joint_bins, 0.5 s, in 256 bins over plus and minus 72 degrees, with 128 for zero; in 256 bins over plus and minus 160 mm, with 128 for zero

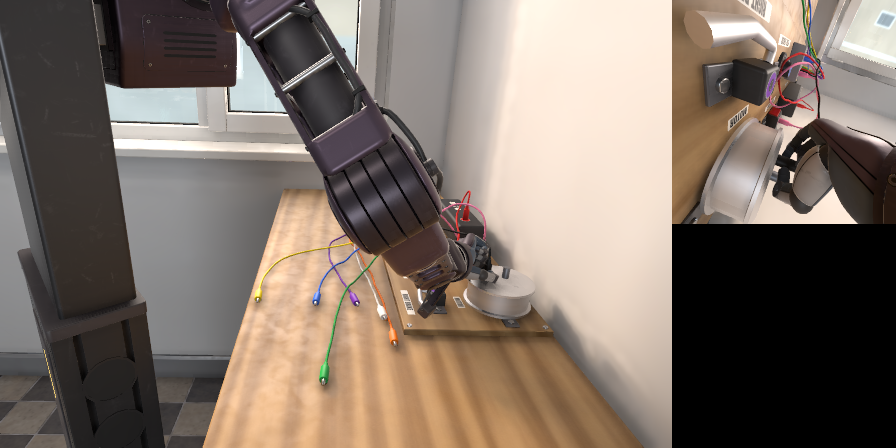R joints 1 47 -42 86 -86 -25 65, 476 -294 73, 78 -47 -41, 55 83 10, 5, tips 11 28 89, 15 53 92, 6 38 52, -8 36 47, -19 35 43. Torso joints 818. Base. Camera -185 -641 420, 60 71 -36, 77 -64 3

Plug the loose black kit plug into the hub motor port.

128 128 128 128 128 128 128 37 130 126 130 128 130 128 128 127 133 128 127 133 128 127 132 128 128 128 128
